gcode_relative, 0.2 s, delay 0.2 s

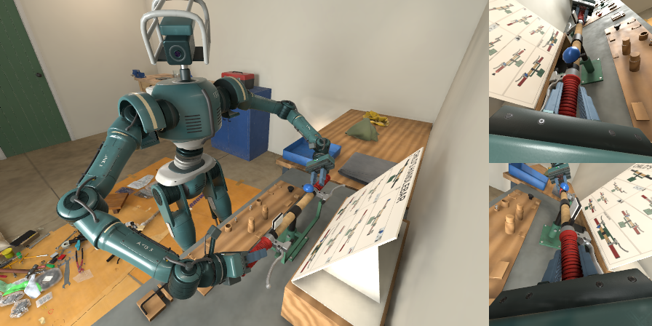R 536 -204 142, 25 92 -30, 77 0 64, 30. L 526 199 152, 33 -87 -38, -76 -1 -65, 29. Base. Camera 768 -539 656, -56 67 -49, 77 64 0

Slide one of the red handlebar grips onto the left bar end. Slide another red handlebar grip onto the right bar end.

T1 G91 G1 X-0.3 Y0.9 Z1.0 A0.0 B0.0 C0.0 S45.2
T2 G91 G1 X0.0 Y0.0 Z0.0 A0.0 B0.0 C0.0 S45.1
